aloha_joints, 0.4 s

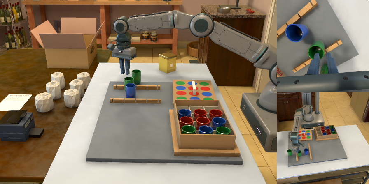R joints 20 60 13 40 -11 83 -71, 725 -184 118, -3 2 -100, 86 -50 -4, 17. Torso joints 573. Base. Camera 613 1116 632, 3 -90 -43, -100 -4 0
[0.351, 1.050, 0.231, 0.693, -0.189, 1.452, -1.247, 0.15, 0.573, 0.000, 0.000, 0.000]

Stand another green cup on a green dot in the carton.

[0.353, 1.068, 0.229, 0.739, -0.191, 1.387, -1.242, 0.15, 0.573, 0.000, 0.000, 0.000]
